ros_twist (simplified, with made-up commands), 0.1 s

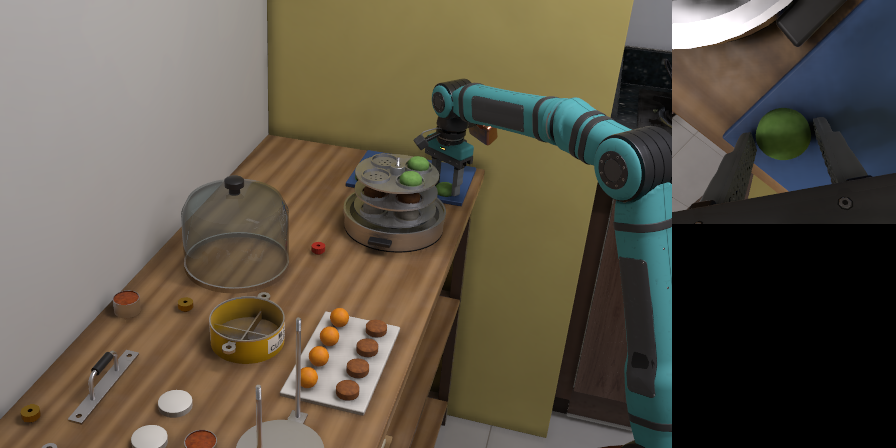R 462 -649 31, 0 0 -100, 71 -71 0, 54. Camera 660 1252 1019, 3 -86 -50, -100 -5 3

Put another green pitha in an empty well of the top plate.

twist: {linear: {x: 0.001, y: 0.003, z: 0.004}, angular: {x: 0.02, y: 0.02, z: 0.00}}
gripper: {position: 0.051}
